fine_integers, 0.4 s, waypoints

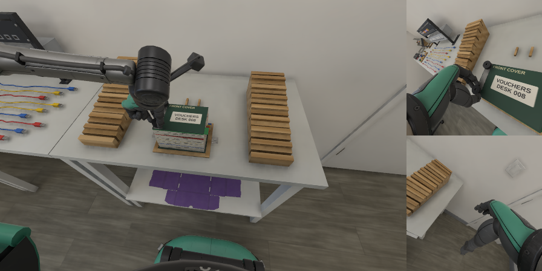R 404 -404 257, 1 1 -100, 100 0 1, 96, tips 15 -12 123, 21 106 124, 4 106 125, -13 107 122, -28 104 102. L 427 188 125, 0 -1 -100, -63 -78 0, 21, tips 14 -29 125, 24 -64 126, 6 -66 126, -10 -40 66, -21 -39 60. Base. Head 8 45. Camera 143 11 464, 59 10 -80, 14 -99 -2
40399,-40409,25738,-22156,-22250,-232,9600,1500,-1207,12306,2111,10566,12424,397,10633,12532,-1252,10669,12162,-2813,10437,10222,42723,18828,12452,29589,-10407,65,2071,1367,-2910,12491,2378,-6392,12569,616,-6571,12596,-1013,-4007,6585,-2112,-3918,5963,0,0,0,1387,7848

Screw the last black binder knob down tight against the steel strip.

40388,-40397,25758,-22149,-22252,-246,9600,1492,-1200,12307,2112,10562,12425,393,10631,12533,-1256,10666,12164,-2816,10434,10224,42651,18816,12484,30828,-6638,-89,315,1701,-4993,11825,2264,-5509,12255,618,-5507,12174,-1013,-4007,6285,-2112,-3919,5663,-9,-1,-1,1398,7842
